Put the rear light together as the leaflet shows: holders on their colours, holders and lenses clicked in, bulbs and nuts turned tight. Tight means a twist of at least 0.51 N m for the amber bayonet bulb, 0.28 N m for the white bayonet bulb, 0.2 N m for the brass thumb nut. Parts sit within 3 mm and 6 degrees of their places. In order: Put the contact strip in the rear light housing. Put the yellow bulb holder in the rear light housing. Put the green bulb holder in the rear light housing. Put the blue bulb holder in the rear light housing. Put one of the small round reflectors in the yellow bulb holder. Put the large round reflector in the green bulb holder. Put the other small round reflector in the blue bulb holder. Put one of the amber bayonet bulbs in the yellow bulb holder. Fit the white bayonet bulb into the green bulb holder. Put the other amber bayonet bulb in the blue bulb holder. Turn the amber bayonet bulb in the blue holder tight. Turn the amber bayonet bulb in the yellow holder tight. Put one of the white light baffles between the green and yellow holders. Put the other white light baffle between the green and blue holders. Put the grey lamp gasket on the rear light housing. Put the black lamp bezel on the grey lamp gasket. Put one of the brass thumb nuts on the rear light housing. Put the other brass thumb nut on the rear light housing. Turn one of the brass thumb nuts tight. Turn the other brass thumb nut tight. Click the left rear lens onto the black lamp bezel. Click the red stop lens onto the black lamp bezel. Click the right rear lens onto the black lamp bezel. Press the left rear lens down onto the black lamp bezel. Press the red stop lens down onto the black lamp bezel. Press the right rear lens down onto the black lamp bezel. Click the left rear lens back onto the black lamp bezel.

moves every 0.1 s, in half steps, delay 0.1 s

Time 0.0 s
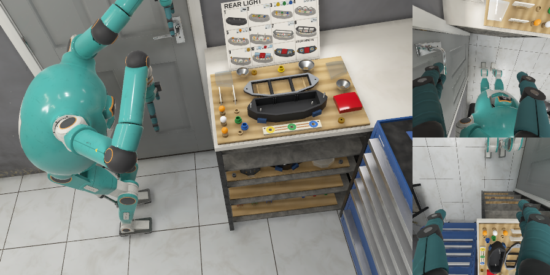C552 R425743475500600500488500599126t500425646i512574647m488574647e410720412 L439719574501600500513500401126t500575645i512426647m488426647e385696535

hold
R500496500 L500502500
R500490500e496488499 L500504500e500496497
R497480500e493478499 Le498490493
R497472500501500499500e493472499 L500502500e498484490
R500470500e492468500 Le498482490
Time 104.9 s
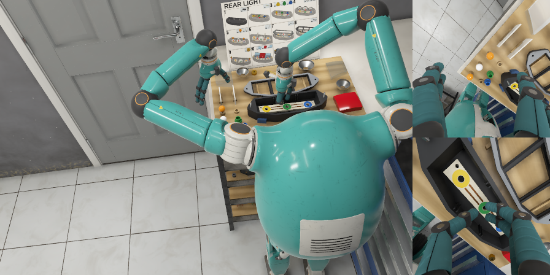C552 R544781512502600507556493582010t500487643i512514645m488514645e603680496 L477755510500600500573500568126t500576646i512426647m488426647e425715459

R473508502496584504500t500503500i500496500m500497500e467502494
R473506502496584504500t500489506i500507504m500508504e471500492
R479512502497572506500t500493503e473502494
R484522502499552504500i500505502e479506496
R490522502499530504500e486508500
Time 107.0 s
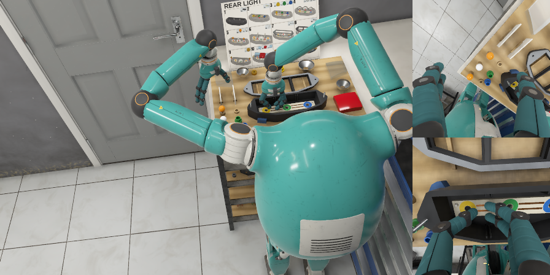C552 R535789513500600500600500506012t500485645i512514646m488514647e590684495 L477755510500600500573500568126t500576646i512426647m488426647e425715459

R500500503
R500498503
R500490500
R500482500
R500478500
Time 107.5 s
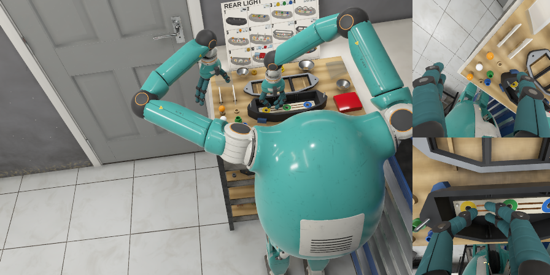C552 R535788513500600500600500506012t500485645i512514646m488514647e590684495 L477755510500600500573500568126t500576646i512426647m488426647e425715459

R500480500
R500488500
hold
hold
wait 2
R500476500t500491500i500509500m500509500
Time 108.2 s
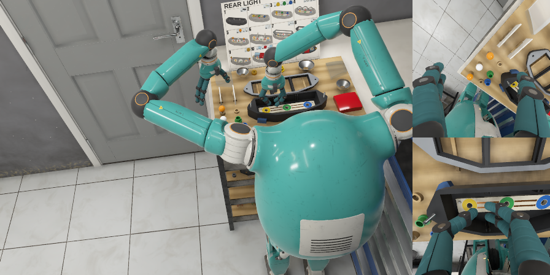C552 R535784513500600500600500506012t500485645i512514646m488514647e591682494 L477755510500600500573500568126t500576646i512426647m488426647e425715459

R502454504500494500500t500489500i500511500m500511500
R506458520501468501500
R511480538500442500500e527516517
R514494552500424500500e525532526
R515500558500416500500e525540529
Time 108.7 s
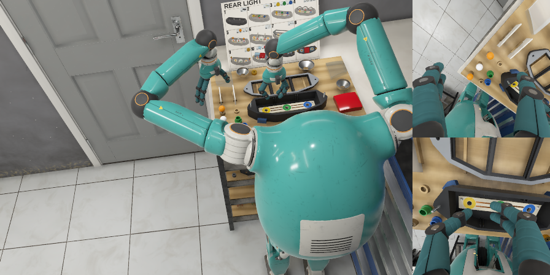C552 R536776517500600500596500529033t500475645i512524646m488524647e596681495 L477755509500600500573500568126t500576646i512426647m488426647e425715459

R515506558500414500500e525544529
R515506555500414500500e521544525
R516504556500414500500e518542522
R516504559501414501500e513540518
R516510556501414499500e509542517
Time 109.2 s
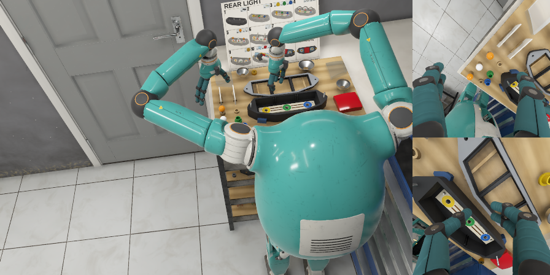C552 R540777533500600500545500589034t500474645i512525646m488525647e603693502 L477755510500600500573500568126t500576646i512426647m488426647e425714459

R515502558503412500500e506538514
R515508555500414500500e499540513
R516504556500414500500e496538510
R516506556501412501500e492538509
R515508558503412500500e486538506
